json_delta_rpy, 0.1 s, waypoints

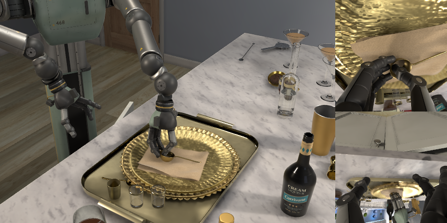R 561 -121 84, 37 33 -87, -66 75 0, 98, tips 0 -59 145, 23 102 129, 0 57 147, -23 102 129. L 793 85 46, 23 -18 -96, 84 54 10, 2, tips 0 10 144, 23 0 144, 0 -10 147, -23 -1 145. Camera 1801 -417 861, -77 40 -50, 46 89 0

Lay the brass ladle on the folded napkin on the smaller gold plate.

{"right": {"position": {"x": -0.1, "y": -0.4, "z": 0.0}, "rotation": {"roll": -0.1, "pitch": 0.0, "yaw": 0.0}, "thumb": {"thumb_x": 0.0, "thumb_y": -0.4, "thumb_z": -0.1}, "index": {"index_x": 0.0, "index_y": -0.7, "index_z": 0.9}, "middle": {"middle_x": 0.0, "middle_y": 0.4, "middle_z": -0.1}, "ring": {"ring_x": 0.0, "ring_y": 0.5, "ring_z": -0.3}}, "left": {"position": {"x": 0.9, "y": 0.8, "z": 10.2}, "rotation": {"roll": -0.3, "pitch": 0.2, "yaw": 0.1}, "grip": 0.16, "thumb": {"thumb_x": 0.0, "thumb_y": 10.3, "thumb_z": 0.0}, "index": {"index_x": 0.0, "index_y": -15.7, "index_z": 2.0}, "middle": {"middle_x": 0.0, "middle_y": -8.3, "middle_z": 0.0}, "ring": {"ring_x": 0.0, "ring_y": -15.1, "ring_z": 1.6}}}
